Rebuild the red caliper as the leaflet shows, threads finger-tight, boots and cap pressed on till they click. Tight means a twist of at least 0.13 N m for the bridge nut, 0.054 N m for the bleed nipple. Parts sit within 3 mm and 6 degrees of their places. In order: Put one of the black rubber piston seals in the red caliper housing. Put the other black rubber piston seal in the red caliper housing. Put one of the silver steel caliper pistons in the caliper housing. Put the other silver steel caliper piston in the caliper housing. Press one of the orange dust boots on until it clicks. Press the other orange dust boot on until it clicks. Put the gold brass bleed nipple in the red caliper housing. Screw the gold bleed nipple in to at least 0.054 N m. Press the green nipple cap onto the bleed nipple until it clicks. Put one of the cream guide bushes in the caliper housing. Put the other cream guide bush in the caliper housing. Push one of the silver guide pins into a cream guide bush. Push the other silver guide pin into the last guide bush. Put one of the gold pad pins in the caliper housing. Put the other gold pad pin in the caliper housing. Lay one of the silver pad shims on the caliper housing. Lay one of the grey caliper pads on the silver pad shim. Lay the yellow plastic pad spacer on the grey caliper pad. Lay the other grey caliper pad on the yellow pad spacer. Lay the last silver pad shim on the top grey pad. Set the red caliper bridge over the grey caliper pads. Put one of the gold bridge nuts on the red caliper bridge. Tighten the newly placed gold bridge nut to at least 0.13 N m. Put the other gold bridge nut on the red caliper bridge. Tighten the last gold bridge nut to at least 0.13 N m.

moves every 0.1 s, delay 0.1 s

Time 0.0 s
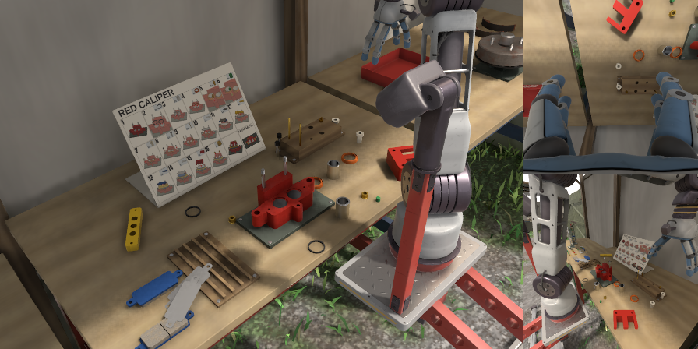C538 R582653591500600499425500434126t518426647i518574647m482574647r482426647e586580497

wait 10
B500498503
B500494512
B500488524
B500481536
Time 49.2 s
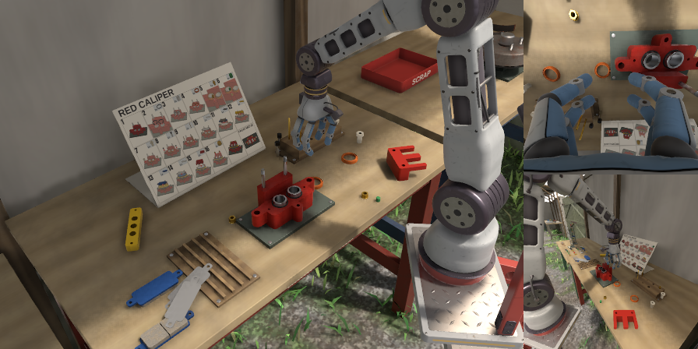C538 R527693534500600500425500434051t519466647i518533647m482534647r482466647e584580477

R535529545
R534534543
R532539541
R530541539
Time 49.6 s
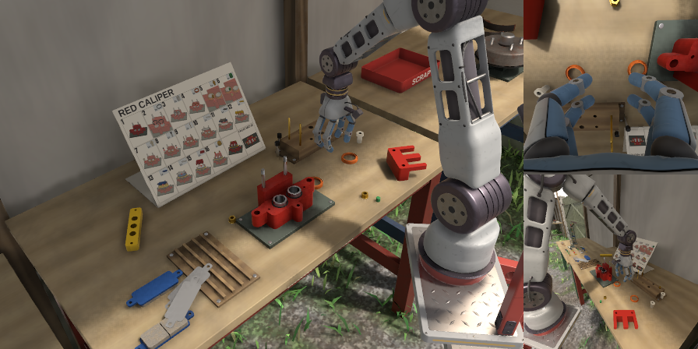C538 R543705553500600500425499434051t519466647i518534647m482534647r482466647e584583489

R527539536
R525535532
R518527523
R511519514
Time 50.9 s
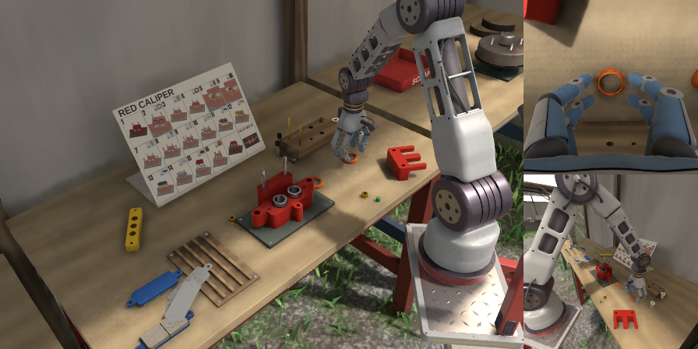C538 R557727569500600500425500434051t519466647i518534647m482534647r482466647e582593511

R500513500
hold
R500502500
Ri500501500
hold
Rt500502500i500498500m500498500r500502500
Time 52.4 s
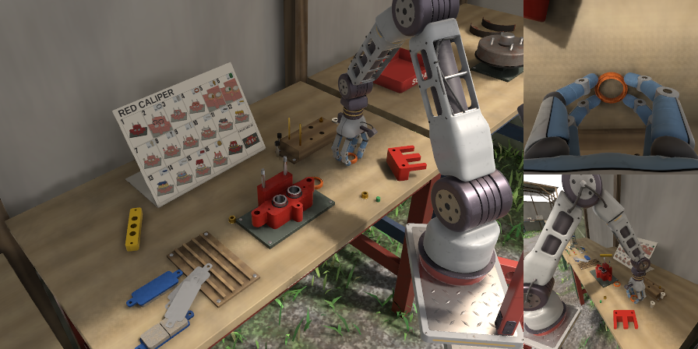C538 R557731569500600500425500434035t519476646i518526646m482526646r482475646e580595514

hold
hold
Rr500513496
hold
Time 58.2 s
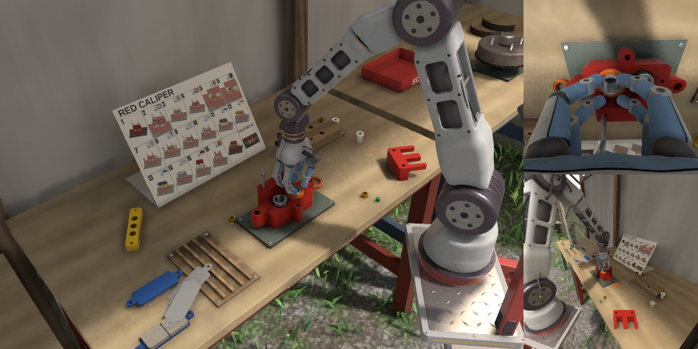C538 R510711512500600500425500434019t518482646i518517646m482517646r482483645e571583477

R500508500i500502501r500498501
R500509500
R500510500
R500513500m500501500
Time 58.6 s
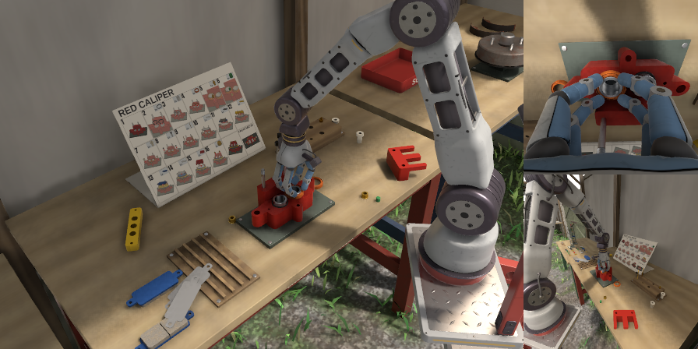C538 R510713512500600500425500434020t518481646i518518646m482518646r482482646e569584478

R500515500i500502501
Rr500499501
Rt500499501
Rt500503499i500495499m500495499r500505499
Rt500507498i500489497m500489497r500511497
R500509500i500490497r500510497
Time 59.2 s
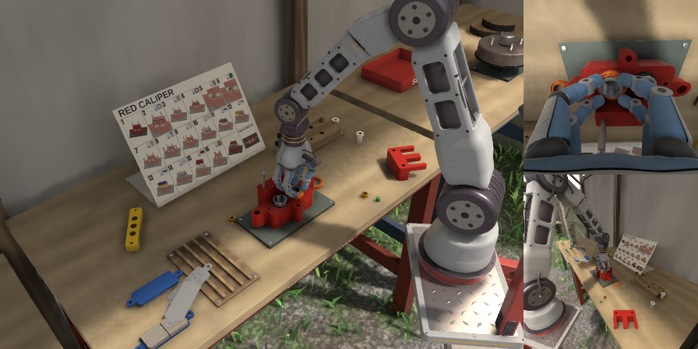C538 R510713512500600500425500434020t518482646i518518646m482519646r482482646e569584478

R500500499t500502500i500497499m500497499r500503499
R500485500t500493502i500506502m500506502r500494502
R500466500t500486503i500513502m500513502r500488502
R502452504500506500500t500485502i500516502m500517502r500484502
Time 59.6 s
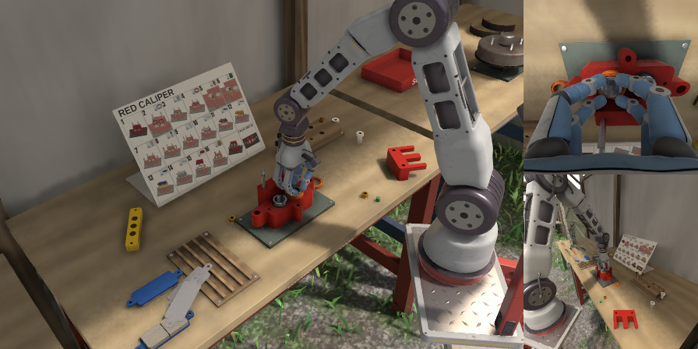C538 R510711511500600500425500434014t518484645i518514645m482515645r482485645e570584477

R506449511500518500500t500486501i500515501m500515501r500485501
R510457519500530500500r500490500
R513473525500538500500m500505500
R515489528500543500500
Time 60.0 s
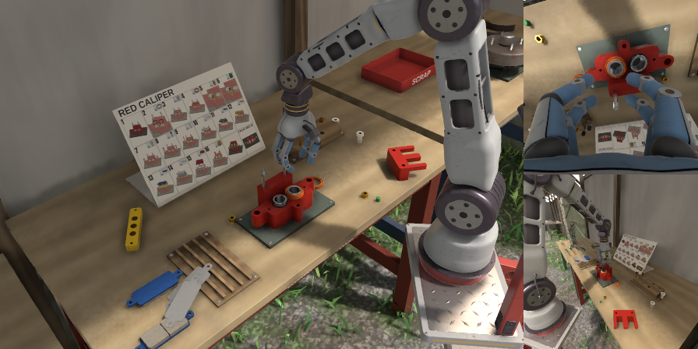C538 R513691516500600500411500454048t518467647i518532647m482532647r482469647e582580473

R515501529500545500500
R514513529500545500500
R514527528500544500500
R514540525500540500500
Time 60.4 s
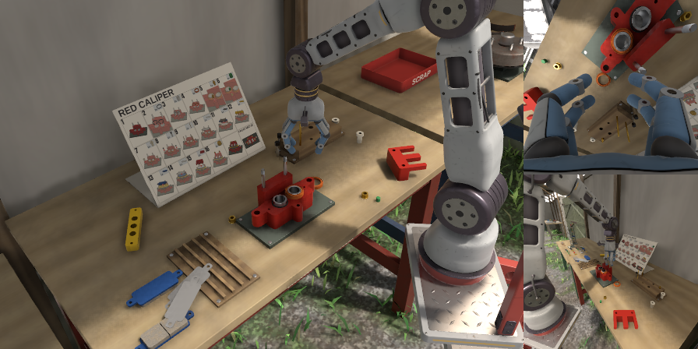C538 R520691528500600500402500518051t518466647i518533647m482534647r482466647e583580476

R511550521500533500500
R508553516500525500500
R507550512500519500500
R505541510501514500500
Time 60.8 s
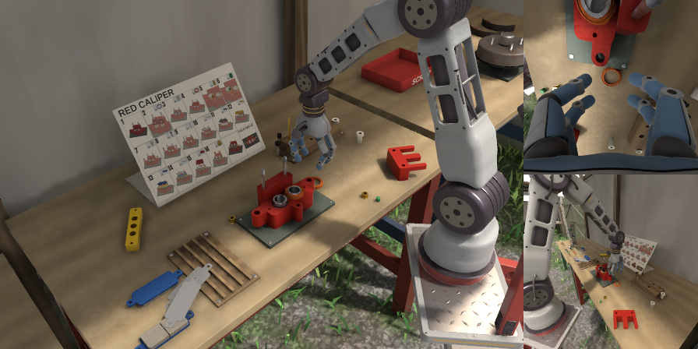C538 R525711537500600499423500564052t518466647i518533647m482534647r482466647e575585487

R503530506501509500500
R502518503501505500500
R501507501500502500500
hold
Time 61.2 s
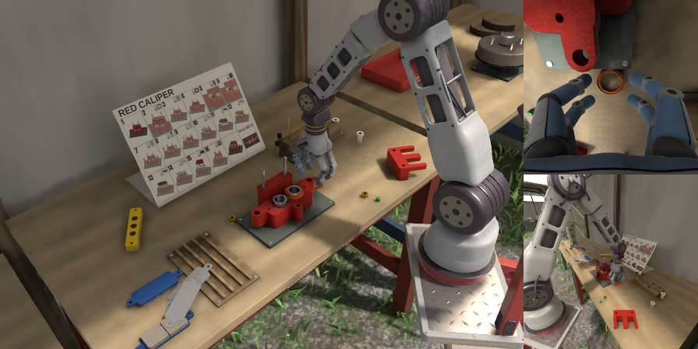C538 R527724540500600500434500575052t518466647i518533647m482534647r482466647e569589495

R500499500500500500500
R500500500
R500503500
R500510500
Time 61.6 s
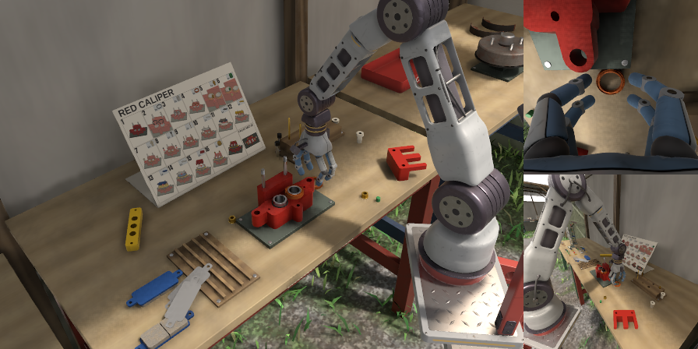C538 R527725540500600500434500575052t518466647i518533647m482534647r482466647e569589495

R500515500
R500515500
R500511500
hold
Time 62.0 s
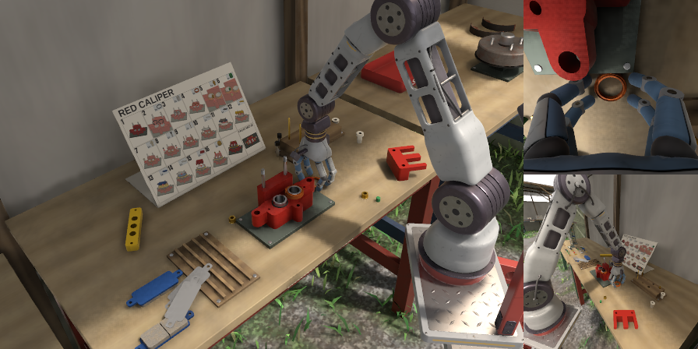C538 R527730540500600500434500575052t518466647i518533647m482534647r482466647e566592498

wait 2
Rt500504500i500497500m500497500r500503500
Rt500508500i500493500m500493500r500507500
Rt500510500i500490500m500490500r500510500
Rt500511500i500488500m500488500r500512500
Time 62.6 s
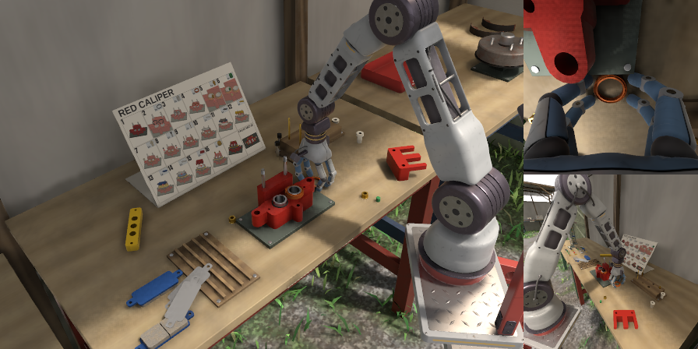C538 R527731540500600500434500575046t518469647i518531647m482532647r482468647e565592499

Rt500506500i500495500m500495500r500506500
Rt500504499i500496499m500496499r500503499
Rt500507497i500490497m500490497r500508497
Rt500511496i500485495m500485495r500514496
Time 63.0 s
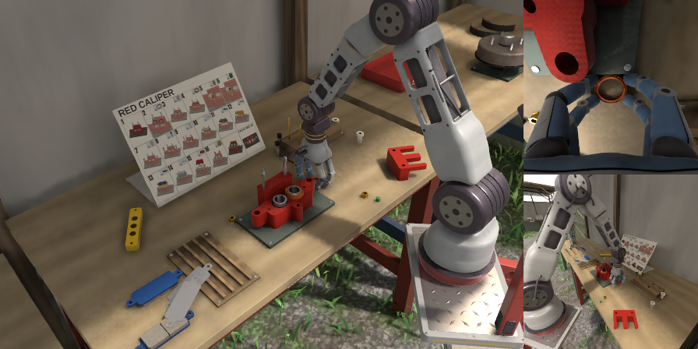C538 R527731540500600500434500575035t518475648i518526647m482526647r482474647e565592499

Rt500511496i500484495m500484495r500514496
hold
hold
R500490499i500487496m500488496r500512496
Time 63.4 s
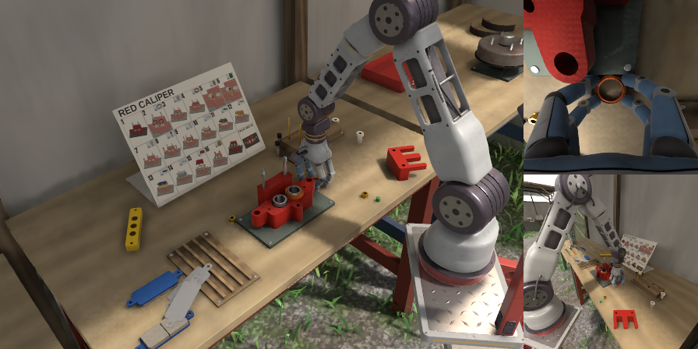C538 R527731540500600500434500575030t519477646i518523646m482523646r482477646e565592499

R499478498500498500500i500488496
R496464494500493500500
R493454489500488500500
R491445485500484500500
